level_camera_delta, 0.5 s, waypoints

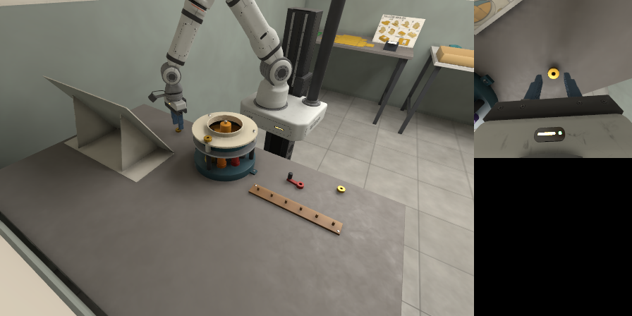R -237 538 883, 0 100 1, -63 0 78, 44. Base. Camera 578, 3 63 77, 100 -5 0

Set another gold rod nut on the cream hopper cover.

R498520501500500500500
